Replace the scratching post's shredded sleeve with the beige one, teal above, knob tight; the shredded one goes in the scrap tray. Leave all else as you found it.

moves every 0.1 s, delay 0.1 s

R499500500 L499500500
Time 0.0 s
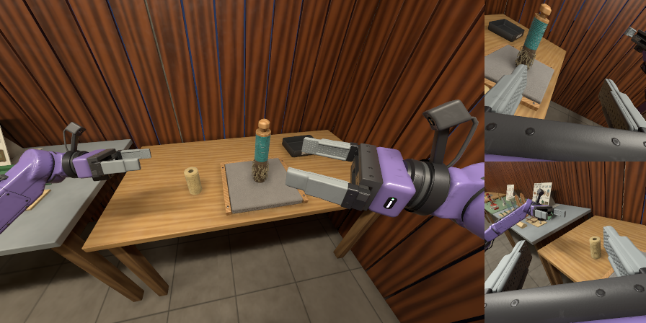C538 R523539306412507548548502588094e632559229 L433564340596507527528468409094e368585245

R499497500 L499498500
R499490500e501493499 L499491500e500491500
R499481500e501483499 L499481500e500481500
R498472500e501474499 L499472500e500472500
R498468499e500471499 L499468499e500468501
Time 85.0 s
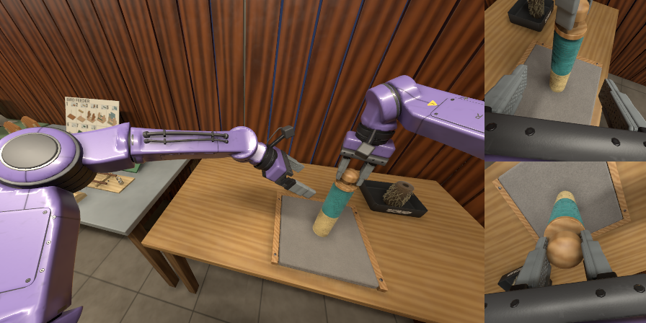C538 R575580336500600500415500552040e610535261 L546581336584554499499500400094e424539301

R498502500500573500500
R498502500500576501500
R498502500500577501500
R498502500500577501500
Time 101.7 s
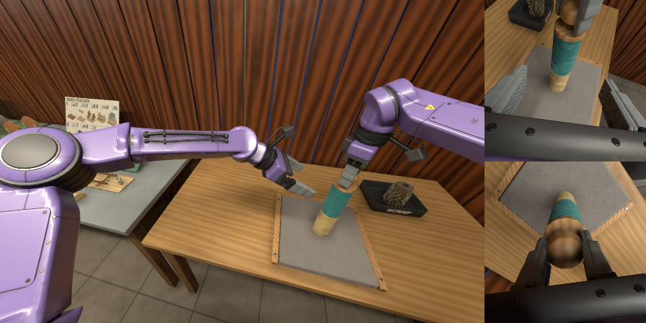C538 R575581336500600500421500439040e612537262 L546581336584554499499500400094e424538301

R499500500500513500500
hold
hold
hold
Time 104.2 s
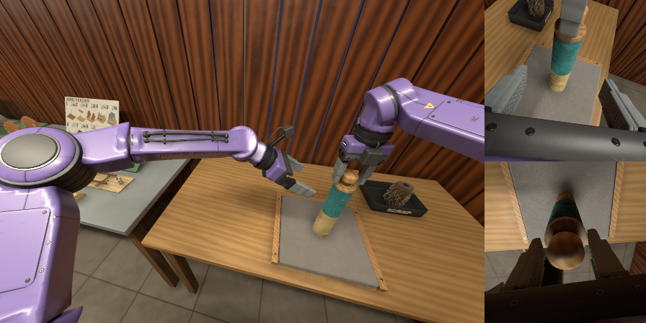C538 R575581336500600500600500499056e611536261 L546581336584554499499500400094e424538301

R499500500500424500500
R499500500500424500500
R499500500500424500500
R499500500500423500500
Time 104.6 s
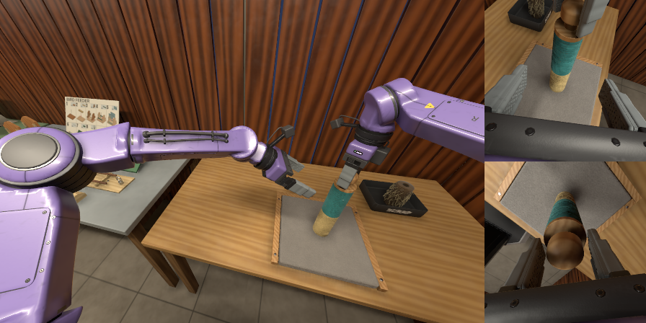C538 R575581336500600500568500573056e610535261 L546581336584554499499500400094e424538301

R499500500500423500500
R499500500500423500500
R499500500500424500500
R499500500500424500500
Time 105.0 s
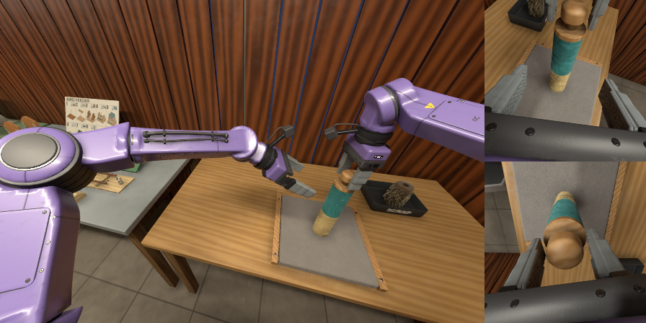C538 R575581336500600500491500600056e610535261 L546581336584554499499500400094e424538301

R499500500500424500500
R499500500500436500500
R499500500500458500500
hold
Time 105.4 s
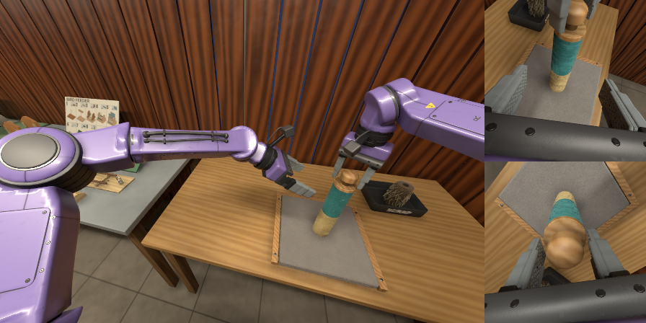C538 R575581336500600500422500562056e610535261 L546581336584554499499500400094e424538301

hold
R499500500500498500460
R499500500500499500460
R498500500500500500460
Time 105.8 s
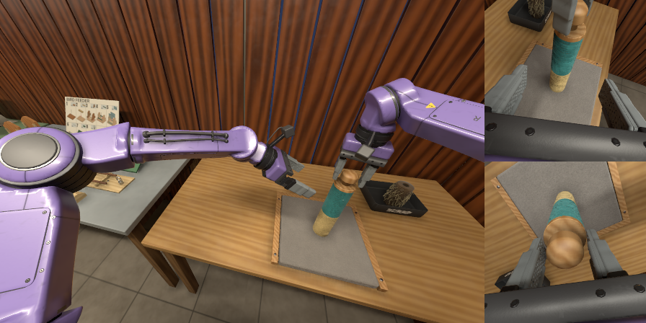C538 R575581336500600500412500547041e610535261 L546581336584554499499500400094e424538301

hold
R498500500500513500500
R498500500500534500500
R498500500500556500500
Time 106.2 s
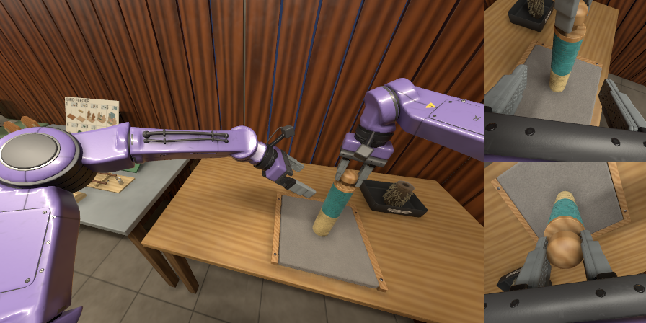C538 R575581336500600500415500552040e610535261 L546581336584554499499500400094e424538301

R498500500500569500500
R498500500500574500500
R498500500500576500500
R498500500500576500500
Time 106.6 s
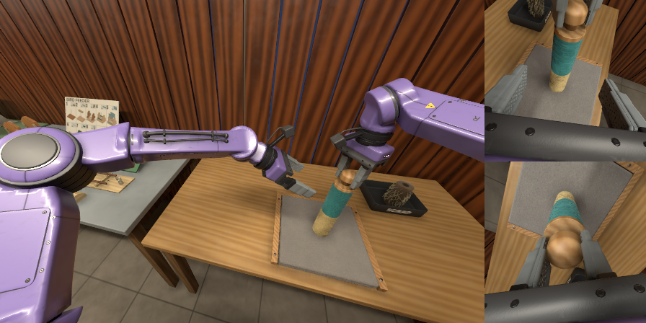C538 R575581336500600500470500595040e610535261 L546581336584554499499500400094e424538301

R498500500500577500500
R498500500500577500500
R498500501500577500500
R498500501500576501500
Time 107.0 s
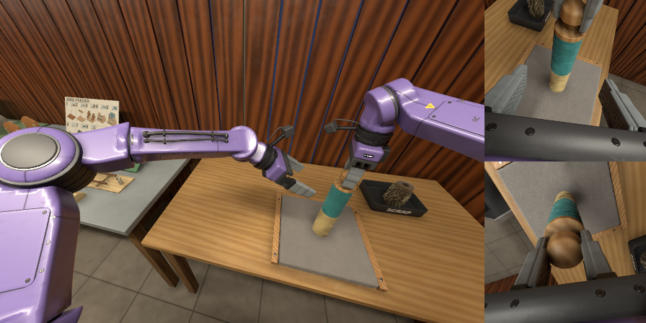C538 R575581336500600500550500586040e610535261 L546581336584554499499500400094e424538301

R498500501500576501500
R498500501500576501500
R498500501500577500500
R498500501500577500500
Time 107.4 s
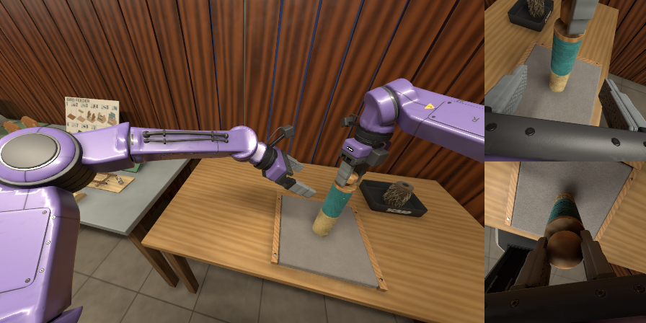C538 R575581336500600500598500521040e611535261 L546581336584554499499500400094e424538301

R499500501500577501500
R499500501500577501500
R499500501500577500500
R499500501500576500500
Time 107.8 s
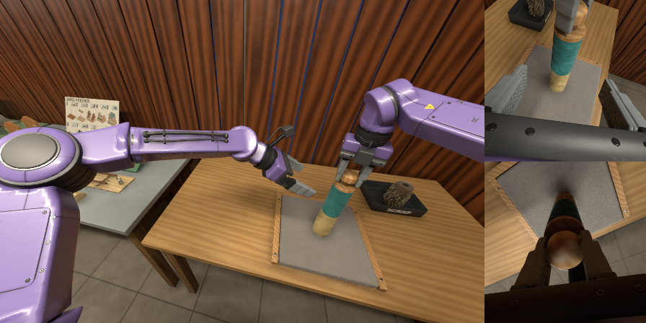C538 R575581336500600500581500442040e611536261 L546581336584554499499500400094e424538301

R499500501500576500500
R499500501500576500500
R499500501500577500500
R499500501500577500500
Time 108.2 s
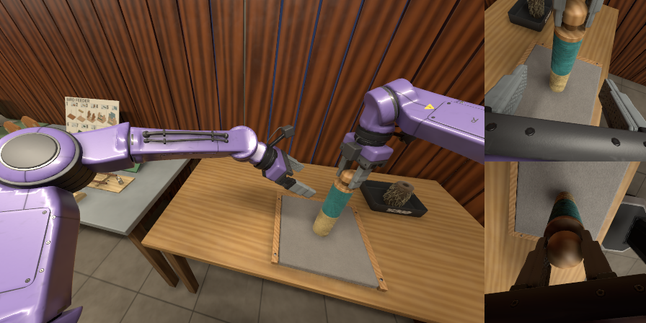C538 R575581336500600500512500401040e611536262 L546581336584554499499500400094e424538301

R499500501500577500500
R499500501500577500500
R499500500500577500500
R499500500500564500500
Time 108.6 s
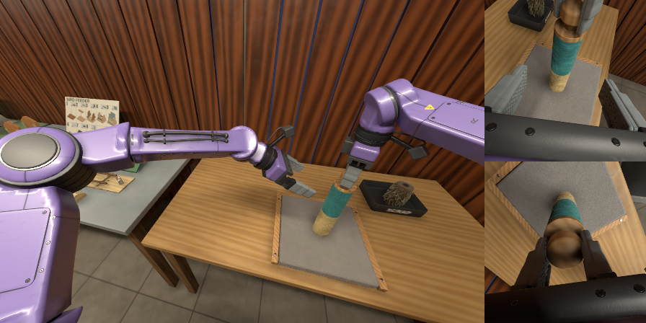C538 R575581336500600500434500425040e611537262 L546581336584554499499500400094e424538301

R499500500500542500500
hold
hold
hold
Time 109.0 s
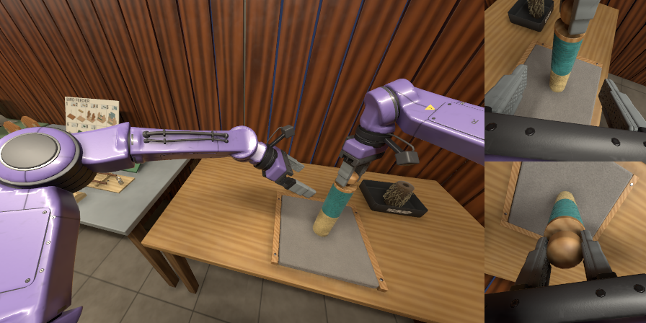C538 R575581336500600500408500462040e612537262 L546581336584554499499500400094e424538301

hold
R499500500500500500516
hold
hold
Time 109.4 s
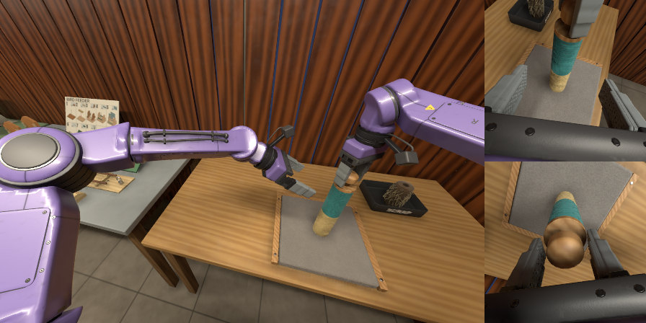C538 R575581336500600500407500463056e612537262 L546581336584554499499500400094e424538301

hold
R499500500500496500500
R499500500500477500500
R499500500500455500500
R499500500500437500500
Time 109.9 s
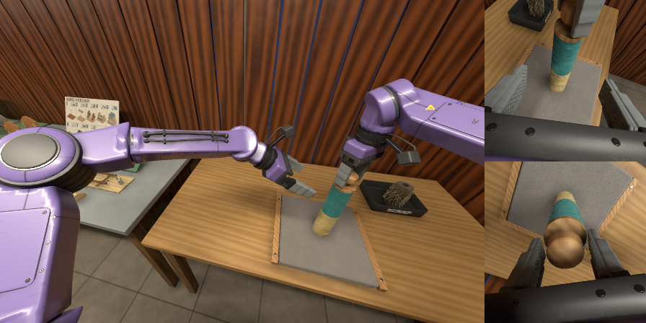C538 R575581336500600500412500452056e612537262 L546581336584554499499500400094e424538301

R499500500500428500500
R498500500500425500500
R498500500501423500500
R499500500501423500500
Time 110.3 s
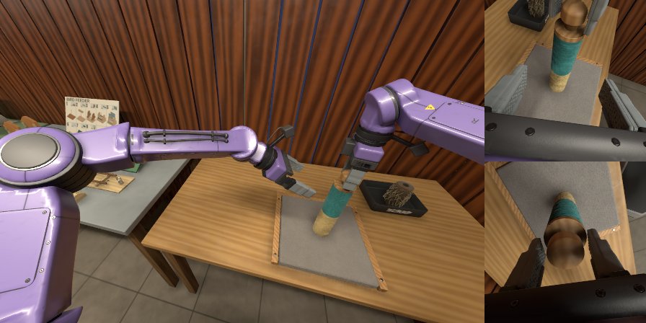C538 R575581336499600499469499405056e611537262 L546581336584554499499500400094e424538301

R499500500501423500500
R499499500501424499500
R499500500500424499500
R499500500500424499500
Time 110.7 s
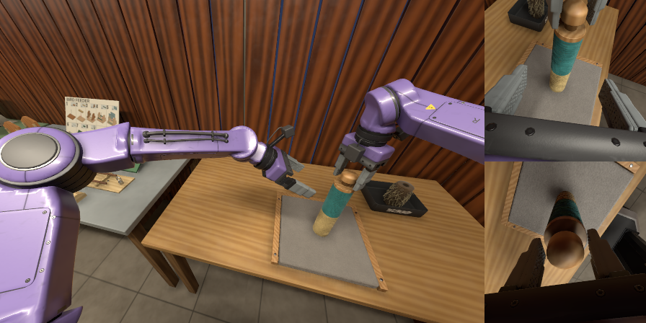C538 R575581336500600500550500413056e611536261 L546581336584554499499500400094e424538301

R499500500500423500500
R499500500500423500500
R499500500500423500500
R499500500500424500500
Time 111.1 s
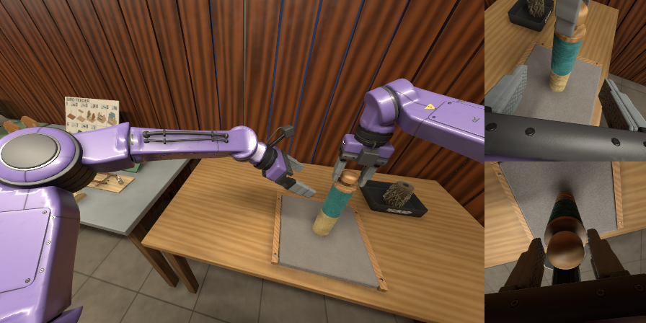C538 R575581336500600500598500479056e611536261 L546581336584554499499500400094e424538301

R499500500500424500500
R499500500500424500500
R499500500500423500500
R499500500500423500500
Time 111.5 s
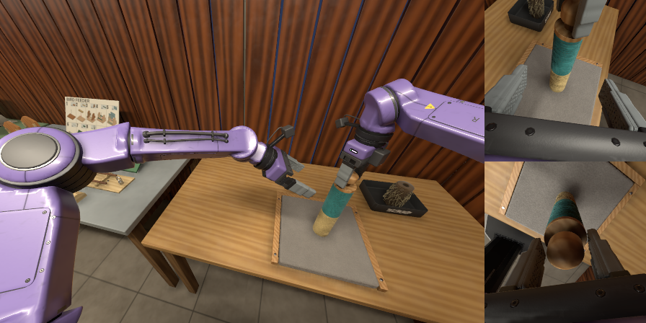C538 R575581336500600500582500558056e611535261 L546581336584554499499500400094e424538301

R499500500500423500500
R499500501500424500500
R499500500500424500500
R499500500500424500500
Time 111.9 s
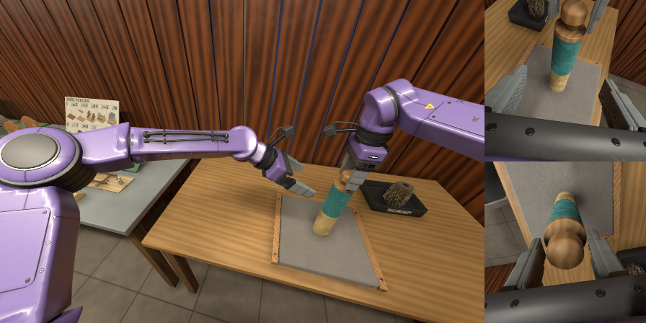C538 R575581336500600500512500599056e610535261 L546581336584554499499500400094e424538301

R499500500500424500500
R499500500500423500500
R499500500500427500500
R499500500500446500500
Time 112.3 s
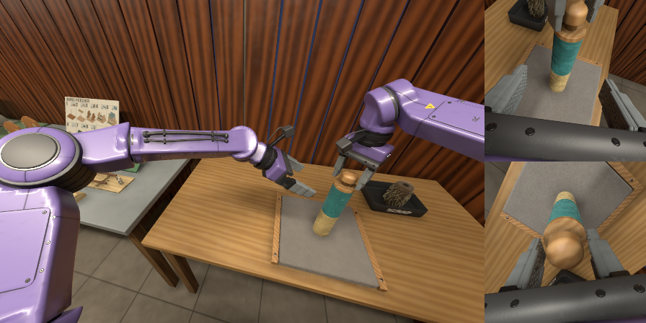C538 R575581336500600500435500576056e610535261 L546581336584554499499500400094e424538301

hold
hold
R499500500500496500460
R499500500500499500460
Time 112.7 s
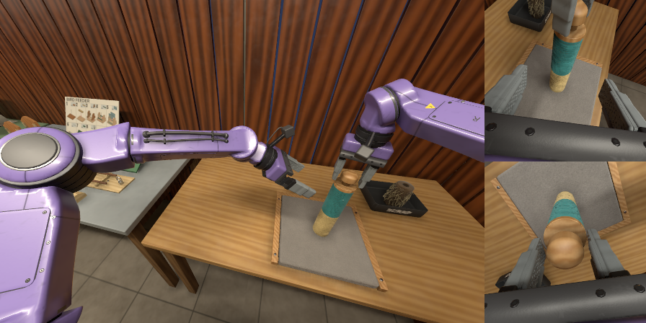C538 R575581336500600500412500547056e610535261 L546581336584554499499500400094e424538301

R499500500500500500460
R499500500500500500490
R499500500500504500490
R499500500500523500490
R499500500500546500500
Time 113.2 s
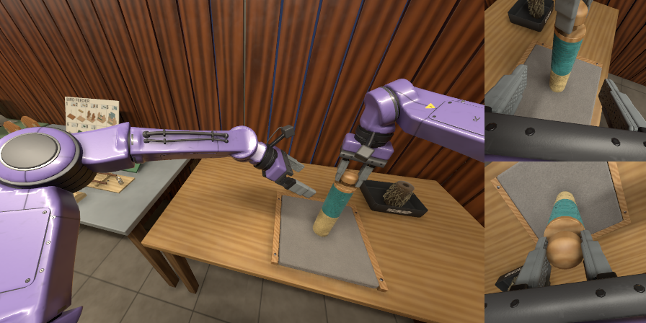C538 R575581336500600500413500549040e610535261 L546581336584554499499500400094e424538301

R499500500500564500500
R499500500500572500500
R498500500500575500500
R498500500500576500500
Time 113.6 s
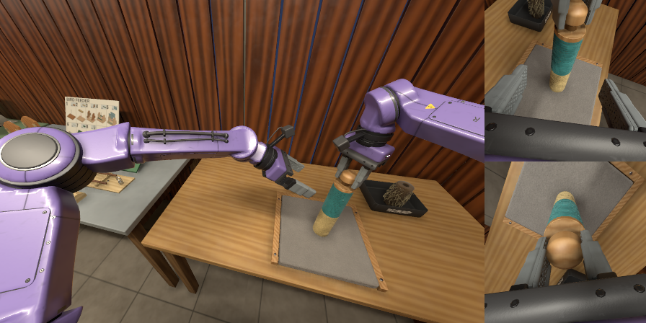C538 R575581336500600500460500592040e610535261 L546581336584554499499500400094e424538301

R498500500500577500500
R498500500500577500500
R498500500500577500500
R499500500500576500500
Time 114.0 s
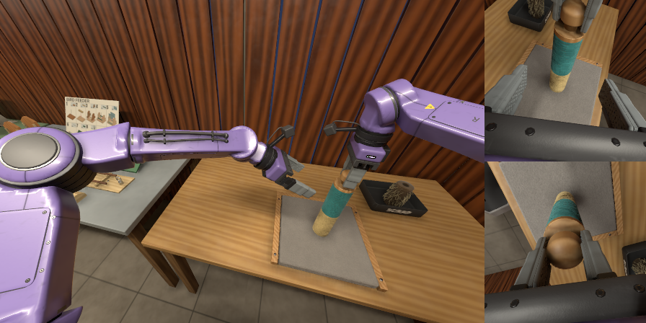C538 R575581336500600500541500591040e610535261 L546581336584554499499500400094e424538301

R499500500500576500500
R499500501500576500500
R499500501500577500500
R499500501500577500500
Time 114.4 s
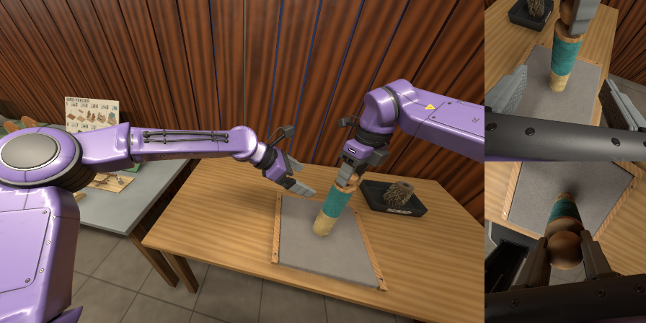C538 R575581336500600500595500531040e611535261 L546581336584554499499500400094e424538301

R499500501500577500500
R499500501500577500500
R499500501500577500500
R499500501500577500500
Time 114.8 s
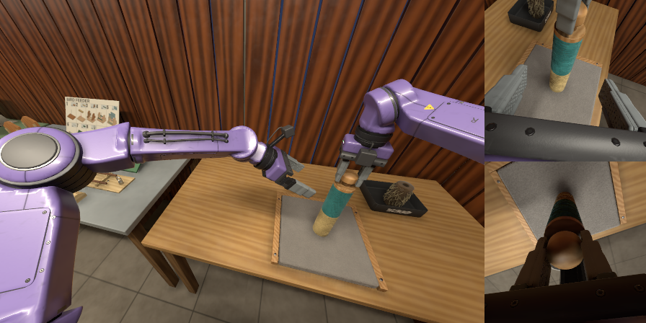C538 R575581336500600500587500451040e611536261 L546581336584554499499500400094e424538301

R499500501500576500500
R499500501500576500500
R499500501500576500500
R499500501500577500500
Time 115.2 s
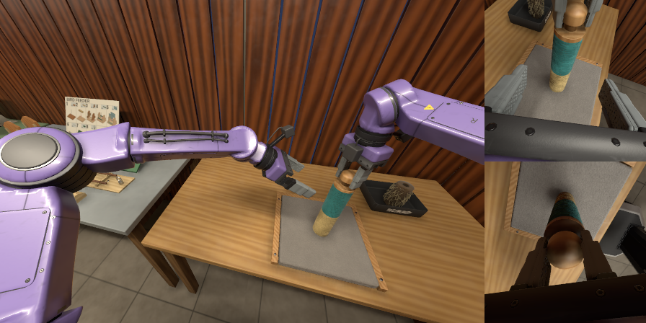C538 R575581336500600500522500403040e611536262 L546581336584554499499500400094e424538301

R499500501500577500500
R499500501500577500500
R499500500500577500500
R499500500500573500500
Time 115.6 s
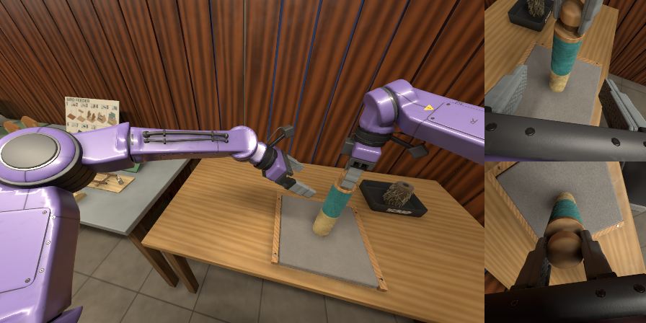C538 R575582336500600500443500418040e611537262 L546581336584554499499500400094e424538301

R499500500500553500500
R499500500500531500500
hold
hold
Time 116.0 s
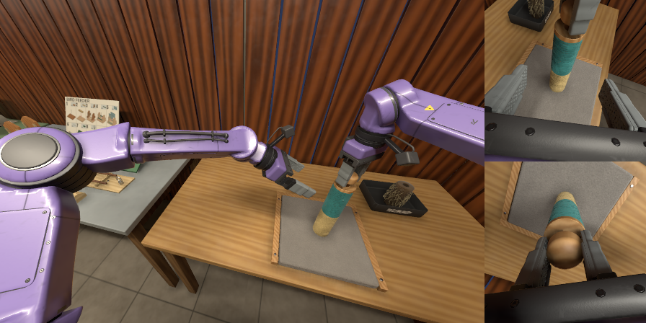C538 R575582336500600500408500461040e612537262 L546581336584554499499500400094e424538301

hold
hold
R499500500500500500516
hold
hold
